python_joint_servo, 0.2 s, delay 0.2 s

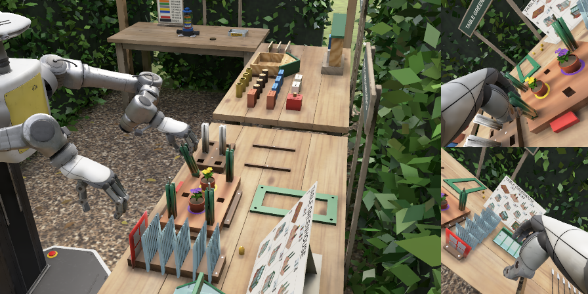R joints 50 103 -43 127 79 -60 48, 563 -441 301, 0 0 -100, 100 1 0, 68, tips 12 9 134, 25 93 136, 6 93 136, -11 93 132. L joints 60 44 -70 124 18 -96 78, 636 110 151, 25 19 -95, -97 8 -24, 19, tips 16 -33 134, 26 -67 135, 7 -69 135, -11 -63 131. Torso joints 673. Base. Camera 976 -1226 926, -14 86 -48, 99 15 -1
right.servo_j([0.878, 1.796, -0.742, 2.210, 1.372, -1.040, 0.841])
right.gripper.move(0.068)
right.move_thumb(0.012, 0.009, 0.134)
right.move_index(0.025, 0.093, 0.136)
right.move_middle(0.006, 0.093, 0.136)
right.move_ring(-0.011, 0.093, 0.132)
left.servo_j([1.054, 0.770, -1.230, 2.164, 0.317, -1.675, 1.370])
left.gripper.move(0.019)
left.move_thumb(0.016, -0.033, 0.134)
left.move_index(0.026, -0.067, 0.135)
left.move_middle(0.007, -0.069, 0.135)
left.move_ring(-0.011, -0.063, 0.131)
torso.move(0.673)
base.move(0.000, 0.000, 0.000)

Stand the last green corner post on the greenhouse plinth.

right.servo_j([0.880, 1.796, -0.741, 2.209, 1.375, -1.042, 0.840])
right.move_ring(-0.011, 0.093, 0.131)
left.servo_j([1.049, 0.825, -1.129, 2.102, 0.536, -1.540, 1.332])
left.gripper.move(0.004)
left.move_thumb(0.018, -0.049, 0.129)
left.move_index(0.024, -0.056, 0.132)
left.move_middle(0.007, -0.064, 0.133)
left.move_ring(-0.011, -0.064, 0.131)
torso.move(0.672)
